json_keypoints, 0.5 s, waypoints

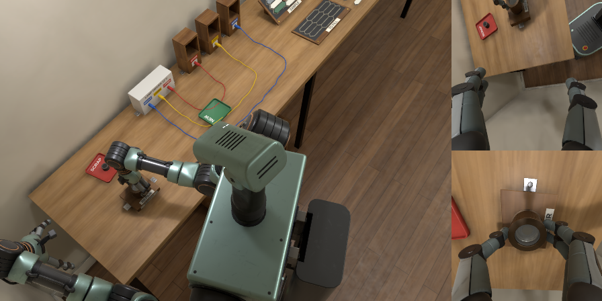R 543 -216 56, -1 0 -100, -97 25 1, 53, tips 0 -36 145, 12 34 147, -12 35 147. L 615 99 252, 3 -43 -90, -77 57 -30, 126, tips 0 75 145, 12 -74 147, -12 -74 147. Base. Camera -25 295 1368, 19 -49 -85, -96 -28 -5
{"right": {"points": [545.1, -216.1, 175.8, 578.7, -225.6, 55.4, 508.0, -207.4, 56.3], "thumb": [0.0, -35.5, 145.3], "index": [11.5, 34.1, 146.7], "middle": [-11.5, 34.9, 146.9]}, "left": {"points": [611.5, 150.9, 360.6, 559.2, 140.6, 230.6, 670.9, 57.3, 274.3], "thumb": [0.0, 75.2, 145.4], "index": [11.5, -74.1, 146.5], "middle": [-11.5, -74.1, 146.5]}, "base": [0.0, 0.0, 0.000]}

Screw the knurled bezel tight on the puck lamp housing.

{"right": {"points": [543.5, -219.2, 175.1, 553.2, -243.0, 54.7, 531.5, -192.5, 55.5], "thumb": [0.0, -8.6, 138.2], "index": [11.5, 14.1, 142.3], "middle": [-11.5, 13.8, 142.4]}, "left": {"points": [611.8, 150.7, 360.4, 559.5, 140.5, 230.4, 671.3, 57.1, 274.2]}, "base": [-0.3, 0.2, 0.000]}
